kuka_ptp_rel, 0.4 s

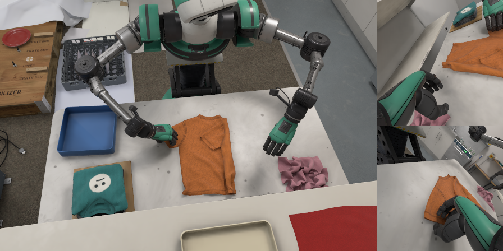R joints 85 60 -74 99 115 -76 -75, 487 -180 15, 0 2 -100, -30 95 2, 23, tips 16 31 123, 21 68 125, 4 70 124, -13 67 122, -28 70 109. L joints 102 62 -78 96 96 -62 -12, 608 230 128, 0 0 -100, -72 69 0, 40, tips 15 -19 124, 21 -74 125, 4 -74 126, -12 -75 122, -28 -77 109. Torso joints 123. Base. Camera 1097 -156 1093, -53 7 -85, 10 99 2

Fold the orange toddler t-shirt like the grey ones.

R: PTP_REL {A1 -0.06, A2 -0.19, A3 -0.02, A4 0.36, A5 -0.22, A6 0.28, A7 0.48}
R: GRIP(16.5)
R: SET_thumb({thumb_x -1.5, thumb_y -8.6, thumb_z 4.0})
R: SET_index({index_x 0.0, index_y 1.0, index_z 1.3})
R: SET_middle({middle_x 0.0, middle_y -1.4, middle_z 1.2})
R: SET_ring({ring_x 0.0, ring_y -4.1, ring_z 0.0})
R: SET_little({little_x -0.1, little_y -4.5, little_z 0.0})
L: GRIP(40.4)
